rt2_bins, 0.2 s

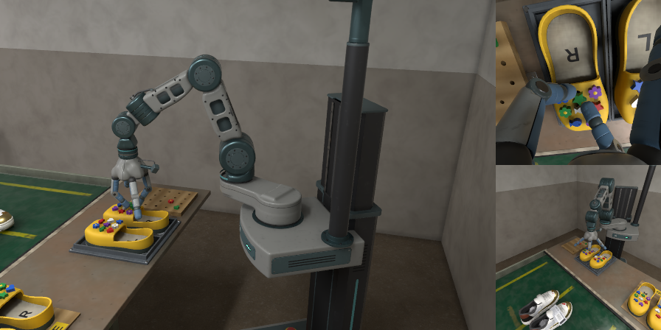R 488 -199 76, 0 0 -100, 99 13 0, 17, tips 0 -17 158, 119 0 143, 0 18 157, -120 0 142. Base. Camera 451 1114 722, -24 -90 -37, -97 25 2

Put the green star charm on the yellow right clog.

0 127 128 127 128 128 128 252 128 128 128 128 128 128 128 128 128 128 128 128 128 128 128
